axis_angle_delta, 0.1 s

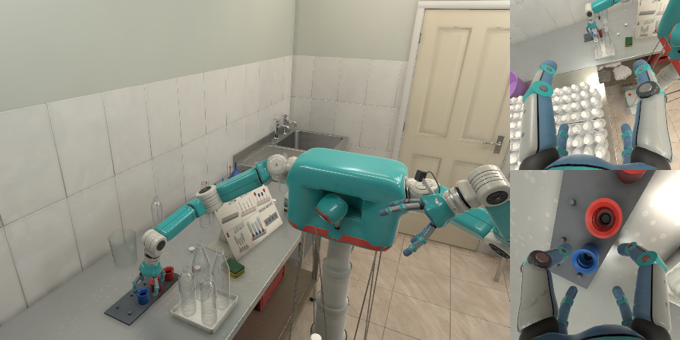R 499 -612 85, 9 -18 -98, 36 92 -14, 86, tips 0 -50 123, 49 0 123, 0 49 123, -49 0 123. L 457 227 577, 7 -74 -67, -86 -39 34, 126, tips 0 73 123, 73 0 123, 0 -73 123, -73 0 123. Base. Camera 1294 247 1041, -82 -42 -39, -46 89 1

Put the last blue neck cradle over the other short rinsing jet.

right position: 0.0 0.0 0.0; gripper: 8.6; thumb: 0.0 0.0 0.0; middle: 0.0 0.1 0.0; ring: 0.0 0.0 0.0
left position: 0.0 0.0 0.0
base: 0.0 0.0 0.0
